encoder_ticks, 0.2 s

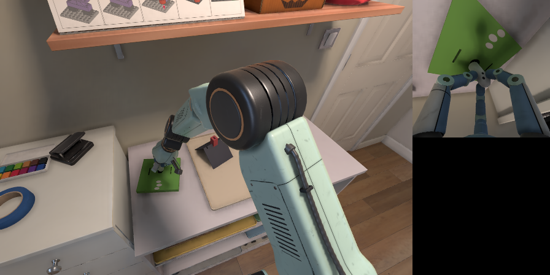R joints -14 30 99 37 24 -98, 546 211 73, 28 36 -89, 14 90 41, 19, tips 0 -16 145, 17 8 146, -17 8 146. Torso joints 225. Base. Camera 52 182 676, 67 -24 -70, -34 -94 0
1894,2392,3173,2474,2326,935,19,0,-16,145,17,8,146,-17,8,146,225,0,0,2048

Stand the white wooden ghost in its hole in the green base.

1915,2389,3207,2675,2313,820,4,0,-15,145,11,7,144,-10,6,144,225,0,0,2048
